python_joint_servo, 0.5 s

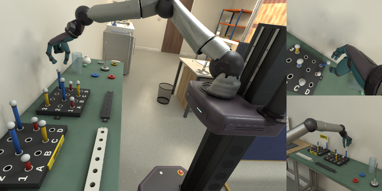R joints 46 61 49 60 -41 38 -5, 727 -229 1023, 0 0 -100, 100 -1 0, 31, tips 14 24 124, 24 70 125, 6 70 125, -10 41 62, -22 40 55. Torso joints 739. Base. Camera 455 516 1283, -17 -87 -47, -98 11 15
arm.servo_j([0.805, 1.069, 0.854, 1.051, -0.709, 0.658, -0.081])
arm.gripper.move(0.031)
arm.move_thumb(0.014, 0.024, 0.124)
arm.move_index(0.024, 0.070, 0.125)
arm.move_middle(0.006, 0.070, 0.125)
arm.move_ring(-0.010, 0.041, 0.062)
arm.move_little(-0.022, 0.040, 0.055)
torso.move(0.739)
base.move(0.000, 0.000, 0.000)

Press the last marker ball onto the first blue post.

arm.servo_j([1.125, 0.794, 0.939, 1.539, -0.632, 0.514, -0.078])
arm.gripper.move(0.029)
arm.move_thumb(0.015, 0.024, 0.124)
arm.move_index(0.024, 0.069, 0.125)
arm.move_middle(0.006, 0.069, 0.125)
arm.move_ring(-0.010, 0.041, 0.066)
arm.move_little(-0.022, 0.040, 0.058)
